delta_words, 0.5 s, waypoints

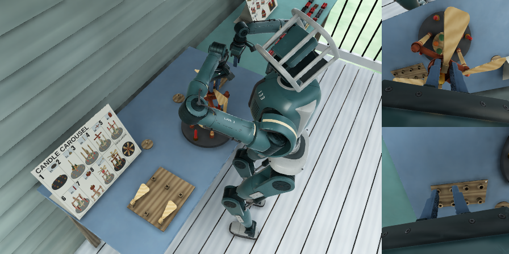R 252 1066 1303, 0 100 0, -45 0 -89, 28. L 104 938 971, -1 100 3, -89 0 -45, 20. Base. Camera 1249, 0 78 62, 100 0 0

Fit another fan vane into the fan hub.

R right 0 L left 30 up 41 near 36 ccw 10 open 12 B500500500
